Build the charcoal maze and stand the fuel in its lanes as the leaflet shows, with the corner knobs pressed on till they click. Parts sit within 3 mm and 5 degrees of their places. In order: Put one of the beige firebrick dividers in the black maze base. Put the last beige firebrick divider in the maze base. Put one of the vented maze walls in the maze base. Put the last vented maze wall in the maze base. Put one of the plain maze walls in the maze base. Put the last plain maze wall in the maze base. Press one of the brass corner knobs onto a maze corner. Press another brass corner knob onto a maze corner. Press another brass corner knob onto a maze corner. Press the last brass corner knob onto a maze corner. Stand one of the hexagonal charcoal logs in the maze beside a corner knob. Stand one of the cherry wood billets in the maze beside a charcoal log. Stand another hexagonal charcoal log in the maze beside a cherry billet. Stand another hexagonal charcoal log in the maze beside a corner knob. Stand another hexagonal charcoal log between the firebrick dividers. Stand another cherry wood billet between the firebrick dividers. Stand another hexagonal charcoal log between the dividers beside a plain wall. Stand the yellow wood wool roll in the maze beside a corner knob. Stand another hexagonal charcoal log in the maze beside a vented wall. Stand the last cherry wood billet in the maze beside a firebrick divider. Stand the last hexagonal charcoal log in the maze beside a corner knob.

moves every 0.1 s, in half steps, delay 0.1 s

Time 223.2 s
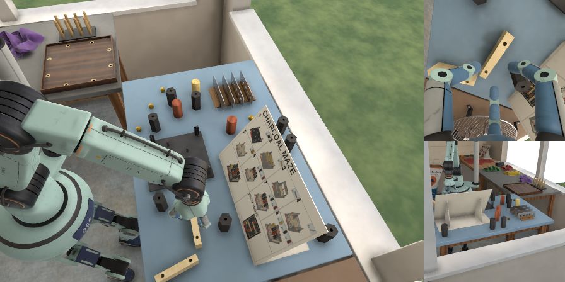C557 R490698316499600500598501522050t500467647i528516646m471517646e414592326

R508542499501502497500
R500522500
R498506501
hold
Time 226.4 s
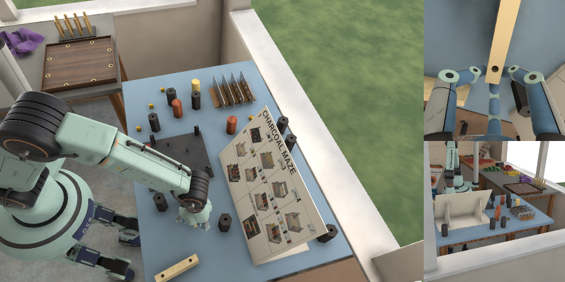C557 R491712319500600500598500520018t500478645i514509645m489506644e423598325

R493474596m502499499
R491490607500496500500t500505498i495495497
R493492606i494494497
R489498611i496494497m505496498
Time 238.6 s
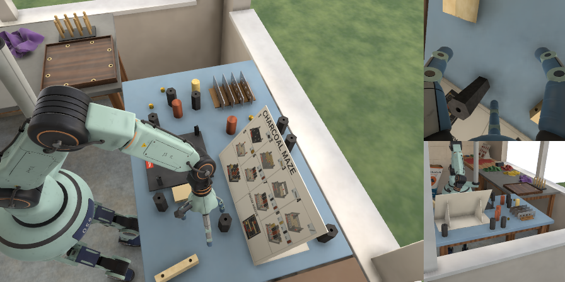C557 R497718318508592461482540590138t500422647i566538647m434538647e429603333

R495478533459500492500
R495482533459500492500
R493484534459500492500
R494488536459500492500
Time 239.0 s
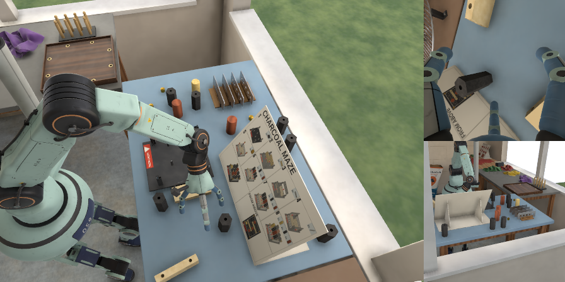C557 R496713324513575435486566574140t500422646i567539646m432539647e430605343

R495492537459500492500
R494496536461500491500
R494498529471500494500
R496500520483500497500t500495499i505503499m496503499
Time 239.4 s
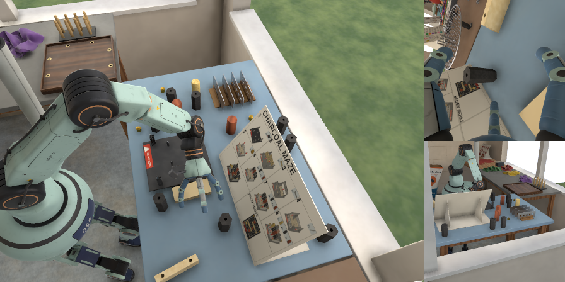C557 R495710331517553417490585552140t500422646i567539646m432539647e434612354

R498502510t500483492i515509492m485509492
R499502503498500501500t500481490i516510490m484510490
Rt500486492
hold
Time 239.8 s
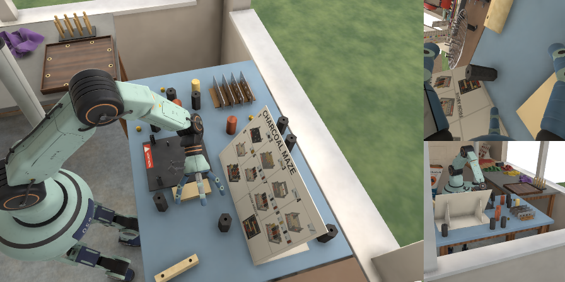C557 R495710333517548414491587548142t500405638i581547639m419547639e436615358

Rt500499499
hold
hold
R499498498
R499486498
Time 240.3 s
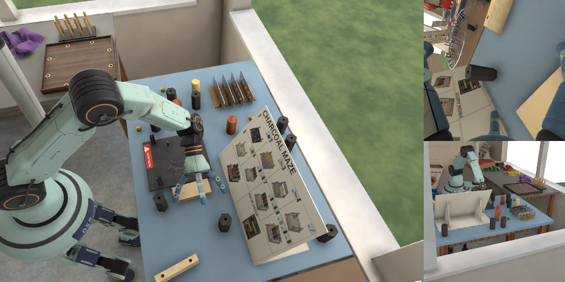C557 R495710333517549414491587548142t500402636i584549636m415549637e436615358

R500470500t500506505i495497504m506496505
R501458502505500502500t500512508i490494508m511493508
R501454502514500502500t500512508m511493508
R498464501531500506500t500511506i491494507m510494506
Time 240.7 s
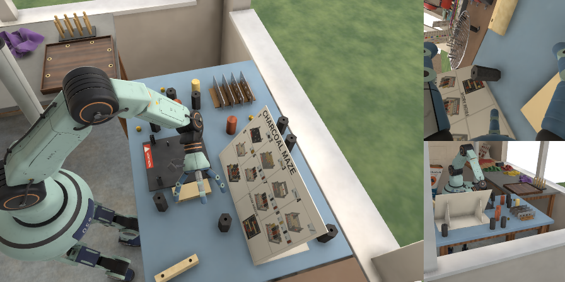C557 R495705333517550415490587549142t500408641i580547640m420546641e433611356

R496480502549502511500t500509503i491494504m508495503
R499490503559502513500i496497503m503499502
R500492504560500512500t500503500i497498501m503498501
R500492504562500511500t500494498i496498502m505497502
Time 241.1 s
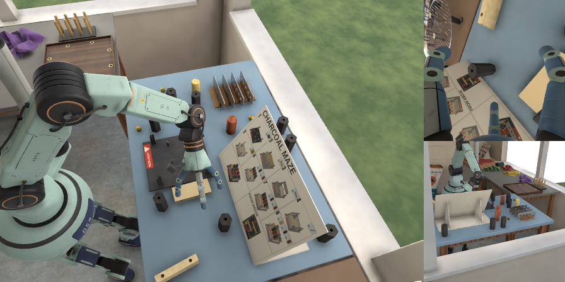C557 R494700334512575435486566573142t500421647i570540646m430540646e424601347

R499494503563502513500t500496499i492496502m508495502
R499496503560502512500t500501501i499500500m501500500
R501496502558500511500t500508503i497498501m503499501
R501496502548500509500t500503501i503502499m497502499
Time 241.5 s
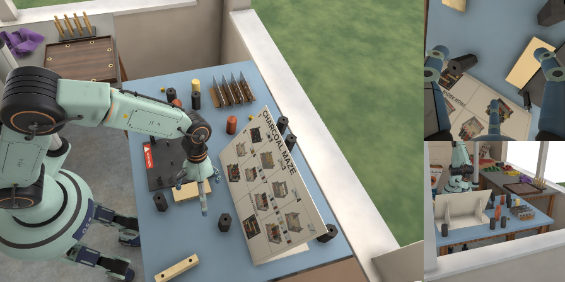C557 R494700336505596474482526595138t500418646i565538648m436537648e418595337

R501498502534500507500t500503501i497498501m503498501
R499500503517500503500t500502501i497498501
R500500500507500501500t500499499i502501499m497501499
hold
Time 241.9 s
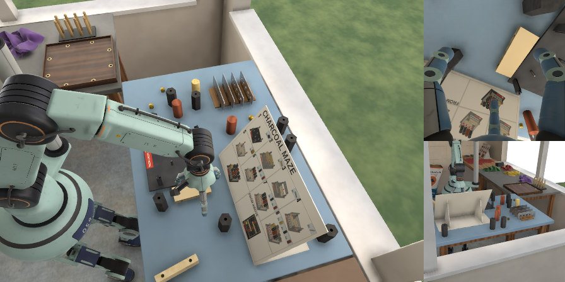C557 R494699337500600499481501598133t500424648i564537648m437536648e418595332

hold
R494508496496496500500t500494499i507504498m493504498
R489516494493492499500t500483492i515509491m485509491
R486522493493492499500
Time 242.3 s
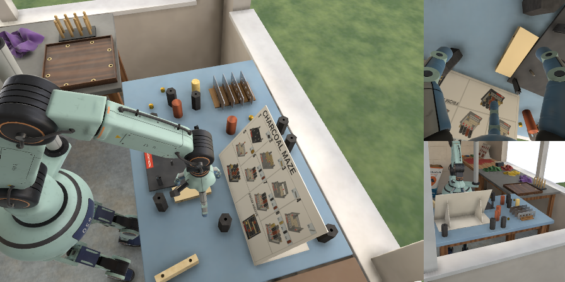C557 R493700337500600499480501598142t500420647i569540647m432539647e418595332

R489524494493492499500
R489528496496494500500
R491530495496494500500
R494532496
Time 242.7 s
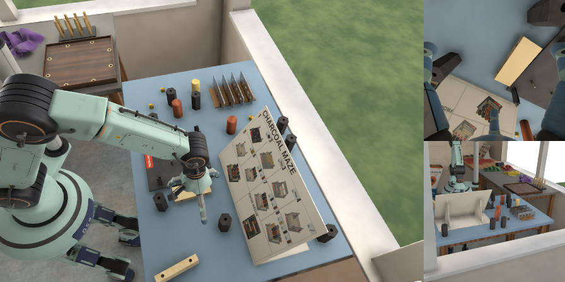C557 R491705336501600495474506596142t500405639i582547639m419547639e418595332

R497534499
R497534499
R497534499
R499532498
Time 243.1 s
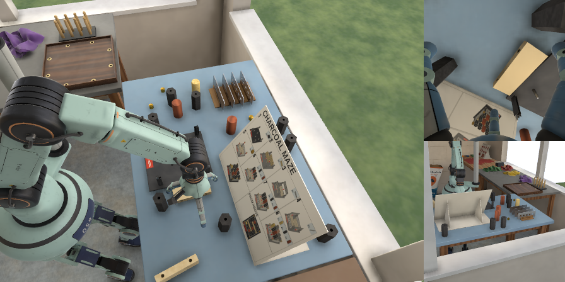C557 R490712335501600493473507596142t500405639i582548638m418547638e421597333

R500530500
R500526500
R498524501
R497524499
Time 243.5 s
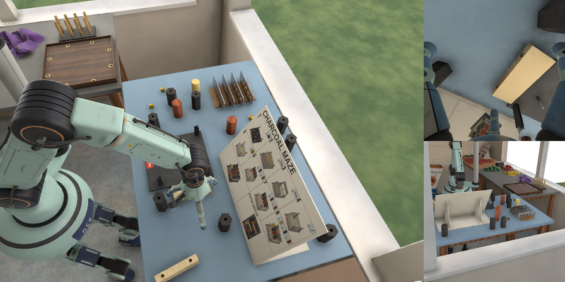C557 R490719335501600493473507596142t500405639i582548638m418547638e425599333

R498522501
R498518501
R500518500
R499518498
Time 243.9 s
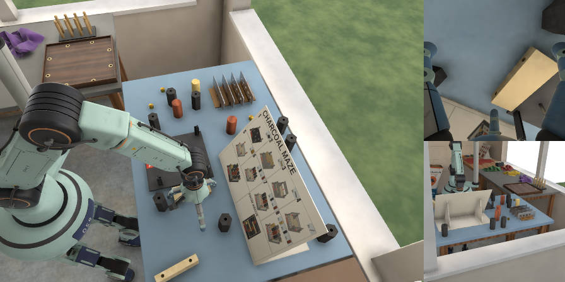C557 R490723335501600493473507596142t500405639i582548638m418547638e427601333

R499516498t500509506i496497504m503498503
Rt500515508i490494507m508495507
R500502500t500514507i490494508m509495507
Rt500509503i489494505m510494506
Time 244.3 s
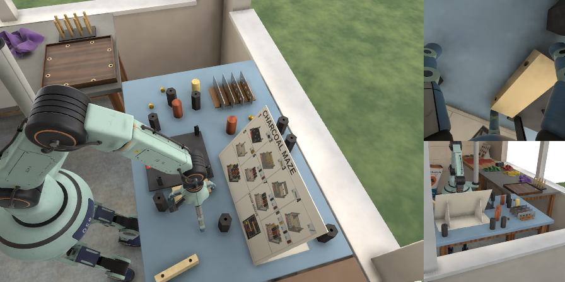C557 R489727335501600493473507596142t500413644i579545642m421546641e428602333

Rt500495498i498499501m502499501
Rt500496498i493497502m507497502
Rt500502500i488494504m513494504
Rt500508502i485492505m515492505
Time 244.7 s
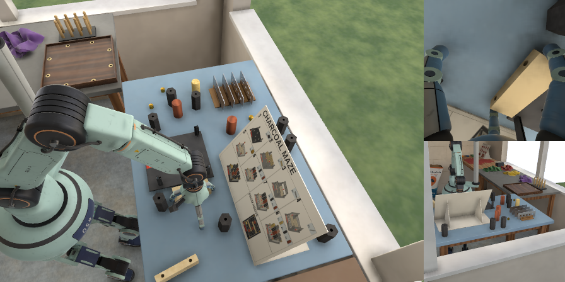C557 R489726335501600493473507596142t500416645i575543644m424543644e428602333

Rt500506502i485493505
Ri486495505m514495505
R500500500497500499500i486496505
R501494502489498496500
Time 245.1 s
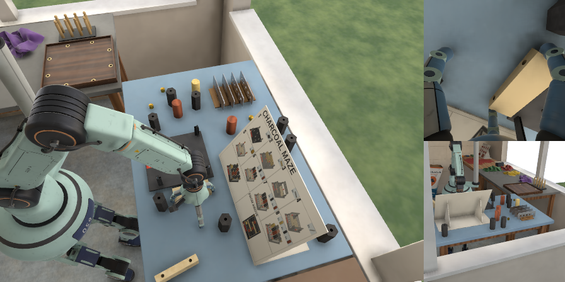C557 R489727335501600493473507596142t500423647i574539644m426538644e428602333

R502486504482498495500
R503478503477500493500
R504476500472500491500
R505474498467500491500
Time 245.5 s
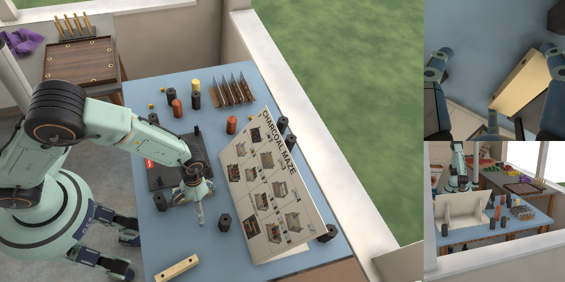C557 R490724335505598482473519594142t500423647i574538645m426537645e427601336

R508474494465500490500
R508472490462500489500
R508474488459500488500
R505476487459500488500
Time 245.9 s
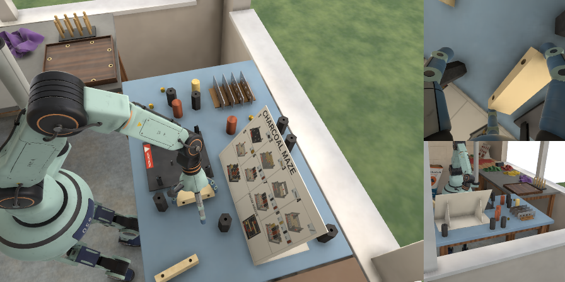C557 R491718333512590457475544586142t500423647i574538645m426537645e426601341

R504478485459498488500m513498505
R504480485459498488500
R503484488457500489500
R501488493459500488500m514497504
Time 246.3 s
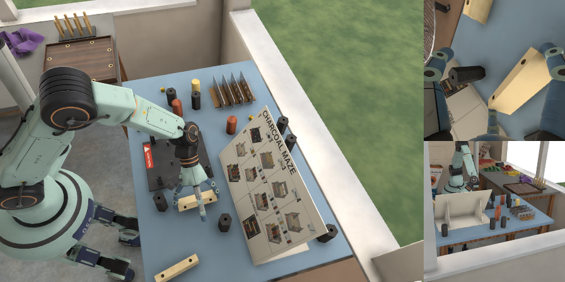C557 R493713329519571433480570569142t500423647i574538645m426538645e428604347

R501490497459500488500
R499494498462500489500
R497496503465500490500
R495498509467500491500
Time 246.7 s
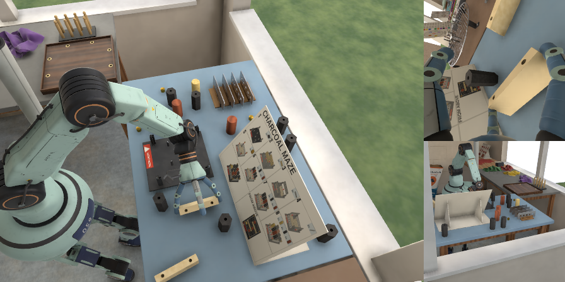C557 R493710327524547415487588545142t500423647i574538645m426538645e434611355

R497502512470500492500
R497504512475500494500
R497502512480500496500
R497500508489500496500
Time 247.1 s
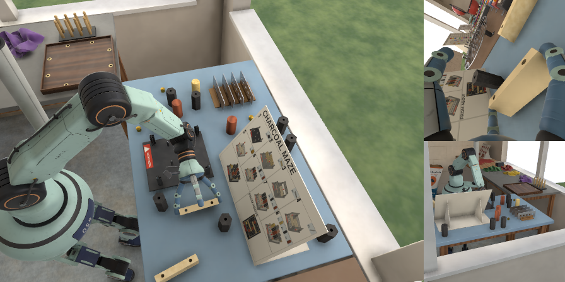C557 R493710329526526407493597525142t500423647i574538645m426538645e439620361

hold
hold
hold
R498502505488500499500
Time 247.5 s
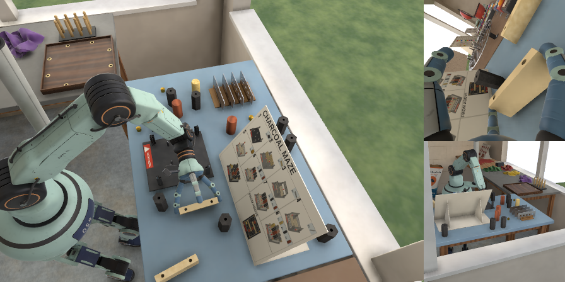C557 R492710330527521406495598520142t500423647i574538645m426538645e440623363

R496504511480500494500
R497506512485498496500
R497504512i487496505
R497502508t500495498i492499502m507499502
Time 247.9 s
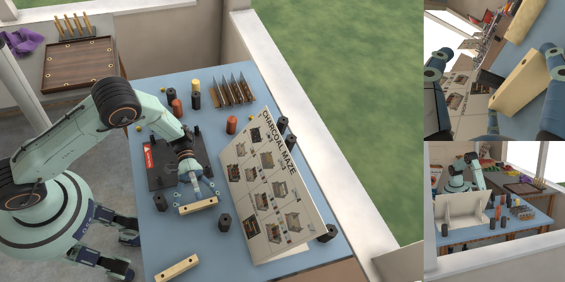C557 R492710332528511404497599511142t500423647i574538645m426538645e442628366

Rt500487494i502505498m498505498
Rt500482492i508508494m491509494
Rt500486493i509509493m491509493
Ri507507494m493507494
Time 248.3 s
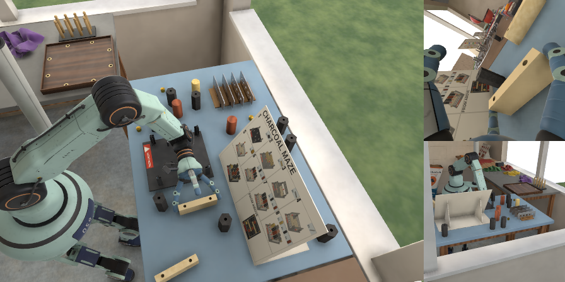C557 R491711333528511405497599510142t500411642i577542642m423542643e442628367

Ri503503497m497503497
hold
Ri500500501
Rm500500501
R500498500
R500486500
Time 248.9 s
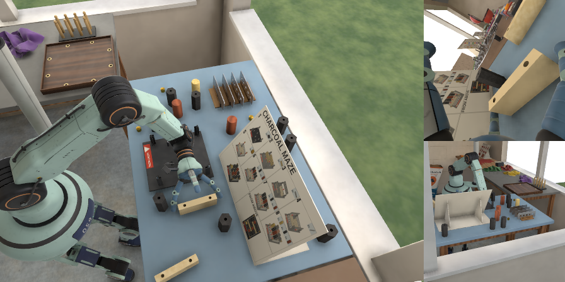C557 R491711333528511405497599510142t500404638i584549638m416548637e442628367

R500470500
R500458500504502500500
R500454500511502504500
R499462498527500507500
